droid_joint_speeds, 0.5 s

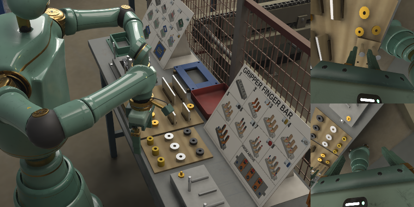R joints 121 49 -105 104 -109 109 -152, 472 -246 220, -1 -1 -100, -17 -98 1, 110. L joints 87 39 -88 115 115 -109 46, 421 142 80, 1 0 -100, -91 -41 -1, 30. Torso joints 331. Base. Camera 607 -1144 1041, -8 79 -61, 100 9 -2

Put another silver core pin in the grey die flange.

[0.00, 0.00, 0.00, 0.00, 0.00, 0.00, 0.00, 0.00, 0.00, 0.00, 0.00, 0.00, 0.00, 0.00, 0.00, 1.00, 0.000, 0.000, 0.000, 0.000]
